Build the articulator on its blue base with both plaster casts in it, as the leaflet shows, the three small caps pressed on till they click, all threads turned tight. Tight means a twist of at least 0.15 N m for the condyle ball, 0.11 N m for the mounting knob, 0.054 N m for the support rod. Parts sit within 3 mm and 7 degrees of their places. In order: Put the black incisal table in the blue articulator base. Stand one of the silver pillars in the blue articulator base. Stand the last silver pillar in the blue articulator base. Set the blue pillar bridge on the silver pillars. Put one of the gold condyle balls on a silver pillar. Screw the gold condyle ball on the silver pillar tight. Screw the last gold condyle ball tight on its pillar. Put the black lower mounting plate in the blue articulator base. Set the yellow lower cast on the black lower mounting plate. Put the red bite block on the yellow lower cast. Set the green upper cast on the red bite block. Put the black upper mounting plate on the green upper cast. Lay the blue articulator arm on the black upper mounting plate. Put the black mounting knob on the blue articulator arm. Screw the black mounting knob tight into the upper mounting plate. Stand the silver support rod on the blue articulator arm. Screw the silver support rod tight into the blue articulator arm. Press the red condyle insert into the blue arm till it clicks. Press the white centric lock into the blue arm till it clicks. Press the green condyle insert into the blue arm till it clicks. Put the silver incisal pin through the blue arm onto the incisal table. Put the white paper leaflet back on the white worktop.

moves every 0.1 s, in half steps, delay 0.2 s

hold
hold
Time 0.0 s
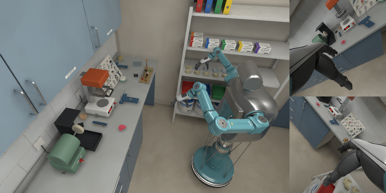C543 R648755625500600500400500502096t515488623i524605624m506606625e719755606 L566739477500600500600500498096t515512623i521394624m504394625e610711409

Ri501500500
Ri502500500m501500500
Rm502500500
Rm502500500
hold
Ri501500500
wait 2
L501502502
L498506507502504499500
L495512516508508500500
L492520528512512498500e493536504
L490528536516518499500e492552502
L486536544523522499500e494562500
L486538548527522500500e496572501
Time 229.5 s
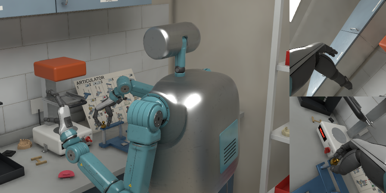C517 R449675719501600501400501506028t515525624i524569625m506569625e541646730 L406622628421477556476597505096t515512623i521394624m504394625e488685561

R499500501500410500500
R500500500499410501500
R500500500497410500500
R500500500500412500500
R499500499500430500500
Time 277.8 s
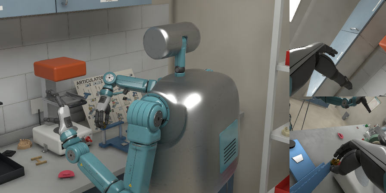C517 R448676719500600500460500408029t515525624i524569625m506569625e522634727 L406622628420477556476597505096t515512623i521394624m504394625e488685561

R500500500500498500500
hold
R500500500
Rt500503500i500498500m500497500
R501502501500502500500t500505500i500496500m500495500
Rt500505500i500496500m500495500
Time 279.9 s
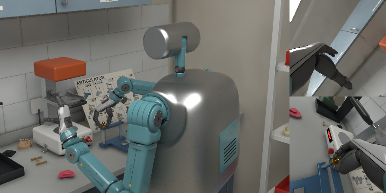C517 R449677719500600500402500518017t512532623i524563625m506563625e542642733 L406622629421477556476597505096t515512623i521394624m504394625e488685561

R499500499500602500500t507508499i499495499e436516466
R500500500501568499500
R499500499501528499500
hold
hold
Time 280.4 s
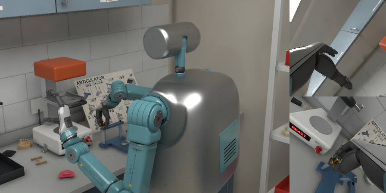C517 R449677719499600500436499577017t514531624i524563625m506562625e532646726 L406622628421477556476597505096t515512623i521394624m504394625e488685561

Rt504507498i499496499m500497499
R499500499499498499500t502503500i500499500m500499500
R499498499499492499500t500499500i500501500m500501500
R499498499499486499500i500501500m500501500
R499496499500476500500t500498500i500502500m500502500
R500494500500464500500t501498500i500503500m500502500
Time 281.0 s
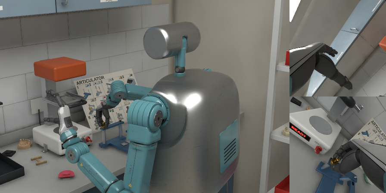C517 R448676719500600500432500573020t513529624i524564625m506563625e532645727 L406622628421477556476597505096t515512623i521394624m504394625e488685561

R501496501500442497500t501496500i500504500m500504500
R501500501499422499500
R501500501500412500500m500503500
R501500501500410500500t501499500
R500500500499410501500
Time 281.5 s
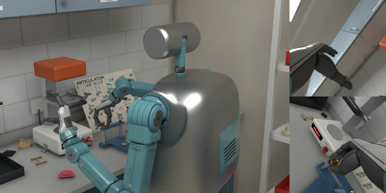C517 R449676719501600501403500523028t514525624i524569625m506568625e541642732 L406622628421477556476597505096t515512623i521394624m504394625e488685561

R499500501497410500500
R500500503499410499500
R499500501500410500500
R499500499499410501500
R499500499500412500500
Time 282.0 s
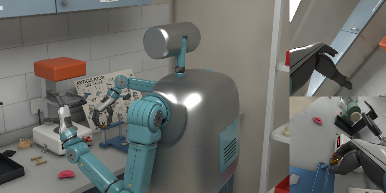C517 R448676719500600501418501443029t515525624i524569625m506569625e537638733 L406622628421477556476597505096t515512623i521394624m504394625e488685561

R500500500500430500500
R500502500500452500500
R500504500500472500500
R500504500501486499500
hold
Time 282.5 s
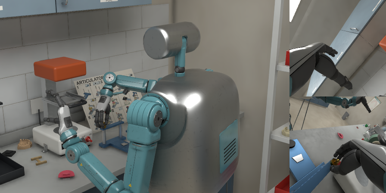C517 R448676719500600499460499408029t515525624i524569625m506569625e523634727 L406622628420477556476597505096t515512623i521394624m504394625e488685561

hold
hold
R500500503501500501500t500505500i500495500m500496500
hold
Rt500505500i500495500m500496500
Rt500505500i500496500m500495500
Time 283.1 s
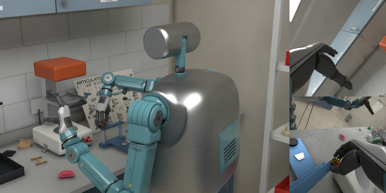C517 R448676719500600501463501407024t515527624i524566625m506567625e522634727 L406622628421477556476597505096t515512623i521394624m504394625e488685561

Rt501503499i500498499m500499499
R499502501500502500500t501511497i499495499m500495498
Rt502519493i498492497m500492496
R500500500500502500500t502520493i498490497m500490496
R500500500500508500500t502520493i498489496m499489496
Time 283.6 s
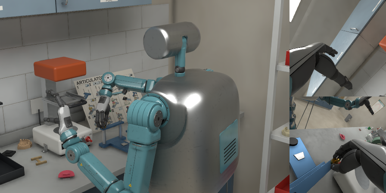C517 R448677719500600501462501408017t515532624i524563625m506564625e522634727 L406622628421477556476597505096t515512623i521394624m504394625e488685561

R500500500499518501500
R500502500499528501500
R500502500500538500500i498490497m500491497e538508518
R499502501500542500500
R499504501500542500500
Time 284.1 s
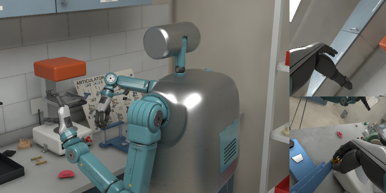C517 R448677719500600500448500415015t513532624i524562625m505563625e528636730 L406622628421477556476597505096t515512623i521394624m504394625e488685561

R499504501500542500500
R499504501500542500500t507520493m500490496
R500504503500542500500
R500504503500544500500
R500504503500544500500t509520493
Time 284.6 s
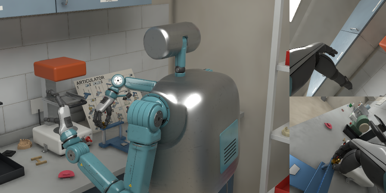C517 R449677719500600500419500441014t511533623i524561625m506563625e537638733 L406622628421477556476597505096t515512623i521394624m504394625e488685561

R500504503500544500500
R500504503500544500500
R500504503500544500500t511519493
R500504503500542500500
R503504503501542499500
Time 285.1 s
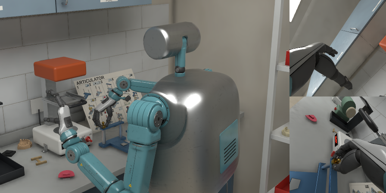C517 R448677719499600500403499477014t510533623i524561625m506564625e543639734 L406622628421477556476597505096t515512623i521394624m504394625e488685561

R503504503500544497500t513520493
R501504499499542499500t513519494i497488496
R503504497500526500500
hold
hold
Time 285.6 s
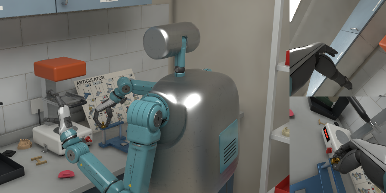C517 R448677720499600500401499514014t510534623i524563625m506563625e543641733 L406622629421477556476597505096t515512623i521394624m504394625e488685561

Rt511513496i498491497m500493497
Rt504505499i499497499m500498499
Rt500499500i500501500m500501500
Rt500499500i500501500m500501500
Rt500498500i500502500m500501500
Rt501498500i500502500m500502500
Rt501493500i499506500m500505500
Rt503491501i499509500m501509500
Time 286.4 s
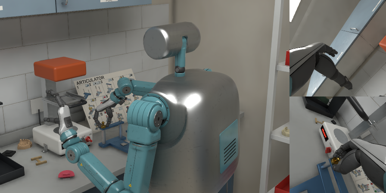C517 R449677720499600501401499516020t510531623i525566625m506566625e543641733 L406622628421477556476597505096t515512623i521394624m504394625e488685561

Rt504492501m501509500
Ri500502500m501503500
R500496500t502498500i500499500m500499500
R500480500e497486506
R500460500e495476509
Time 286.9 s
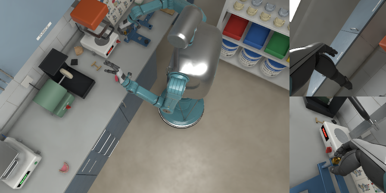C571 R435885510499600500400499491037t514522624i524573625m507574625e522849546 L415830411409477535475597499096t515512623i521394624m504394625e511893366

R502436499
R504418502
R520418513
R542428527
R562456543
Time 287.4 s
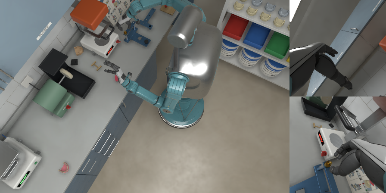C571 R436868511499600500400499491036t515522624i524573625m506573625e521841549 L415830411409477535475597499096t515512623i521394624m504394625e511893366

R576482553
R582498556499502498500
R580500553
R569500546
R553500537
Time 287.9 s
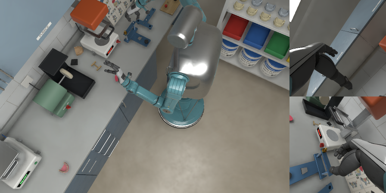C571 R456862525499600500400499492036t515522624i524573625m506573625e542835559 L415830411409477535475597499096t515512623i521394624m504394625e511893365

R530500521
hold
hold
hold
hold
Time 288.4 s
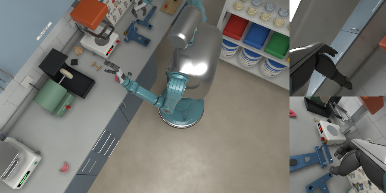C571 R463862530499600500400499492036t515522624i524573625m506573625e552832561 L415830411409477535475597499096t515512623i521394624m504394625e511893366

R499502498502496499500
R494502492502486496500
R491502482503474493500e470520494
R490502473504460492500e457528490
R489504464504448492500e448536484
R489502457503440493500e440540478
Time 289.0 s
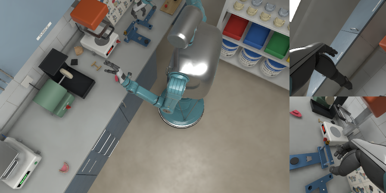C571 R462863527503600502403503478036t515522624i524573625m506573625e546836559 L415830411409477535475597499096t515512623i521394624m504394625e511894366

R490500452498434497500e439542473
R491498453494432499500e442542471
R494496458492438503500e449536469
R497498463492448506500e461530473
R498498475494464506500e475520480
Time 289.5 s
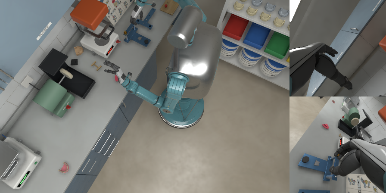C571 R460863515504600504431505427036t515522624i524573625m506573625e531846552 L415830411409477535475597499096t515512623i521394624m504394625e511894366

R498498487497482502500e485510488
R499498496498494501500
hold
hold
R500526500t501495500i500505500m500504500
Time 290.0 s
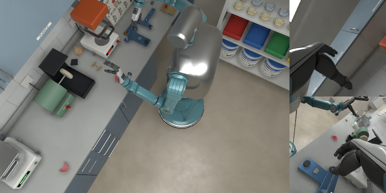C571 R459862510500600500450500414036t515522624i524573625m506573625e528849549 L415830411409477535475597499096t515512623i521394624m504394625e511893366

R500552500t501489500i500510500m500510500
R500572500t500485500i500515500m500515500
R500584500t500483500i500516500m500517500
R500586500t500485500i500514500m500514500
R500578500t500491500
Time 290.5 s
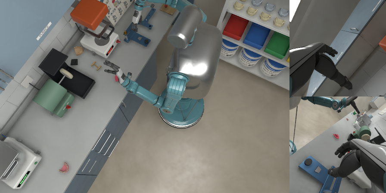C571 R459874510500600500450500414061t515509624i524585626m506585626e532855548 L415830411409477535475597499096t515512623i521394624m504394625e511893366

R500562500
R500544500
R500522500
hold
hold
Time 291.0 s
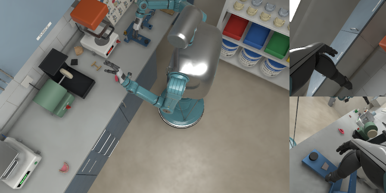C571 R459891511500600500449500414084t515497624i524596626m506596625e536860546 L415830411409477535475597499096t515512623i521394624m504394625e511893366

hold
hold
R499520498500502500500
R497542499
R497562499500504500500
R499572498
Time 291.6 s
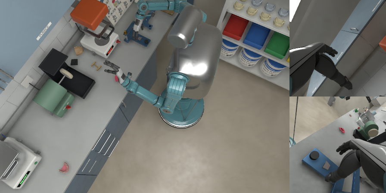C571 R459896510500600500449500414084t515497624i524596626m506596625e537862545 L415830411409477535475597499096t515512623i521394624m504394625e511893366

R500564500
R500548500
R500526500
hold
hold
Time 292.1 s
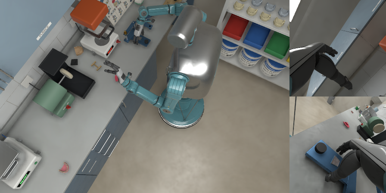C571 R459910510500600500447500415084t515497624i524596626m506596625e539866542 L415830411409477535475597499096t515512623i521394624m504394625e511893366

hold
Rt500506500i500495500m500495500
Rt500512500i500490500m500489500
Rt500512500i500489500m500488500
Rt500510500i500489500m500489500
Rt500506500i499500500m500499499
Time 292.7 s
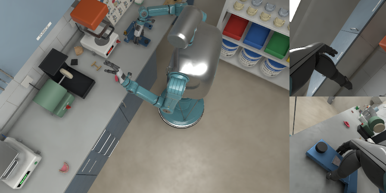C571 R459910510500600500447500415066t515506624i524587626m506587626e539866542 L415830411409477535475597499096t515512623i521394624m504394625e511893366

Rt501517499i499496500m500495499
Rt502529497i499490500m500489498
Ri499488500m500488498
R500500493500502500500t502530495i499485499m499484497
R502500482500506500500
R505500471500508500500
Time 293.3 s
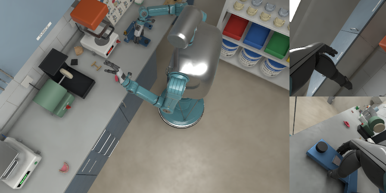C571 R459910510500600500447500415062t515509625i524586626m507586625e539866542 L415830411409477535475597499096t515512623i521394624m504394625e511893366

R505500463500508500500t503531495
R505500461499508498500
R508500461499508498500
R508500461498508501500
R508500461498508501500
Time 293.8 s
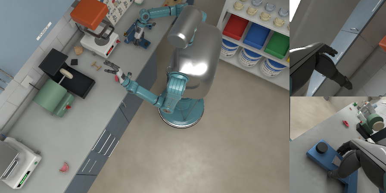C571 R460910504500600501441501419062t514508624i523585626m505585625e540868541 L415830411409477535475597499096t515512623i521394624m504394625e511893366

R507500460499508498500
R507500460499508498500
R507500460498508501500
R508500461498508501500
R510500460497508499500
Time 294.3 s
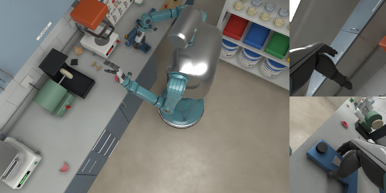C571 R461910495500600501434501425062t514508624i523585626m505585625e542871539 L415830411409477535475597499096t515512623i521394624m504394625e511893366

R507500460499508498500
R507500460500508500500
R507500460498508501500
R508500461497510499500
R510500460499510498500
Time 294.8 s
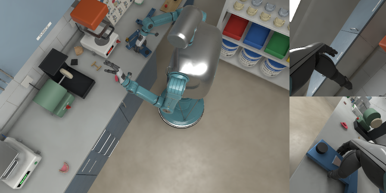C571 R463910487500600501428501431062t513508624i523585626m505585625e542874535 L415830411409477535475597499096t515512623i521394624m504394625e511893366

R509500458500508500500
R507500460498508501500
R508500461497508499500
R508500461499508498500t505532495m501487498
R508500461500508500500
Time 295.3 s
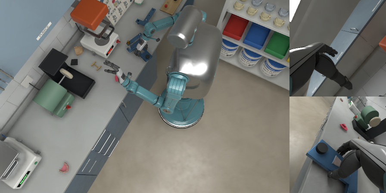C571 R464910479500600501422500438062t513508624i523584626m505585625e542878531 L415830411409477535475597499096t515512623i521394624m504394625e511893366

R508500461500508500500
R507500471
R503500483497502499500
R499496496
hold
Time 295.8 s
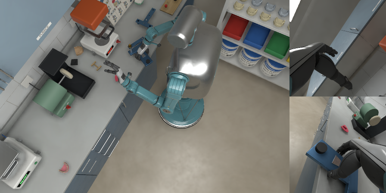C571 R466910471500600501418501443062t515508624i523585626m506585625e541881526 L415830411409477535475597499096t515512623i521394624m504394625e511893366

hold
Rt501516499i500493500m500493499
Rt499500500i500500501m500499500
Rt500499500i500501500m500501500
Rt500499500i500501500m500502500
Rt500499500i500502500m500502500
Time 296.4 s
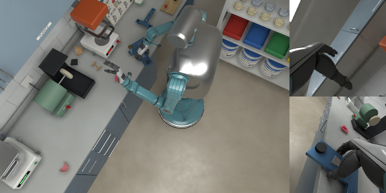C571 R466910470500600500418500443066t515506624i524586626m506586625e541881526 L415830411409477535475597499096t515512623i521394624m504394625e511893366

Rt500498500i500503500m500503500
Rt500492500i500508500m500508500
Rt500490500i500510500m500509500
Rt500494500i500506499
hold
hold
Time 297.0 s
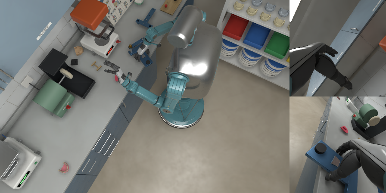C571 R466910470500600500418500443085t515496625i524597626m506596625e541881526 L415830411409477535475597499096t515512623i521394624m504394625e511893366

Ri500501500
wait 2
R502480499
R500458500
R500444500
R500438500
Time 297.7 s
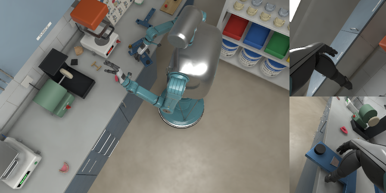C571 R466906470500600500418500443086t515496625i524598625m506597625e539880526 L415830411409477535475597499096t515512623i521394624m504394625e511893366

R500436500
R500436500
R499436498
R499436498
R500442500
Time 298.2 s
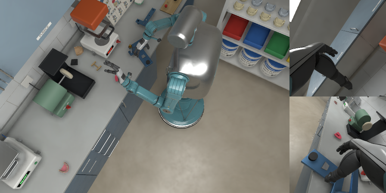C571 R466888470500600500418500443086t515496625i524598625m506597625e531876527 L415830411409477535475597499096t515512623i521394624m504394625e511893366

R500454500
R500474500
hold
hold
hold
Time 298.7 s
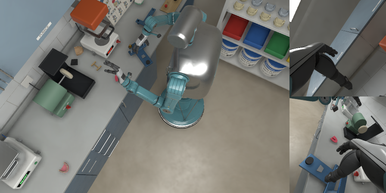C571 R466879470500600500418500443086t515496625i524598625m506597625e524873528 L415830411409477535475597499096t515512623i521394624m504394625e511893366

B499501502
B496504510
B492507521
B488511531
B484514541
B480517550
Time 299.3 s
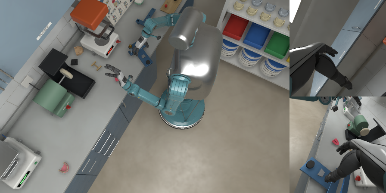C571 R466879462500600500421500438086t515496625i524598625m506597625e521873522 L419830400407477530475597497096t515512623i521394624m504394625e517893360

B477519558
B474521564
B472523570
B471524574
B470524575
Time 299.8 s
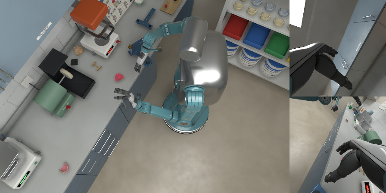C571 R470879427500600500438500422086t515496625i524598625m506597625e509873498 L438830356403477508477597492096t515512623i521394624m504394625e544893340

B469524576
B470524575
B471524573
B473523568
B475521563
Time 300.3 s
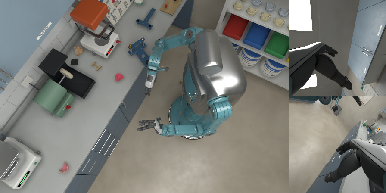C571 R487879386500600500463500407086t515496625i524598625m506597625e503873466 L477830309405477479480597485096t515512623i521394624m504394625e582893324

B477518556
B481516548
B485513539
B489510530
B493506520
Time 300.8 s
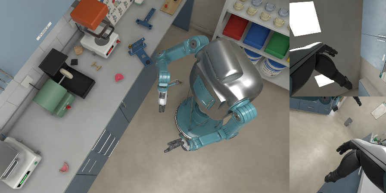C571 R505879362500600500483500401086t515496625i524598625m506597625e505873443 L512830284411477460484597482096t515512623i521394624m504394625e612893321

B497503509
hold
hold
hold
hold
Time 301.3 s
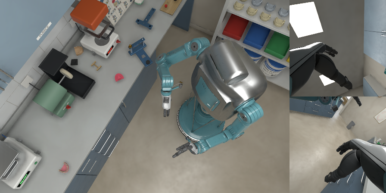C571 R508879358500600500487500401086t515496625i524598625m506597625e505873439 L518830280413477456484597481096t515512623i521394624m504394625e617893321

hold
R500494500 L500494500
R500484500e496478505 L500484500e500484500
R500472500e497460509 L501472502e503470501
R500460500e497450509 L503460501e503460501
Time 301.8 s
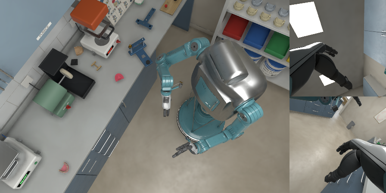C571 R508877358500600500487500401086t515496625i524598625m506597625e505871439 L518829280413477456484597481096t515512623i521394624m504394625e616892321

R501452502e496446505 L500452500e499458498
R500448500e494444502 L500448500e496456498
R500454500e498450504 L500454500e497458499
R500458500e501452504 L500458500e500458500
R500460500e501452504 L500460500e500456500
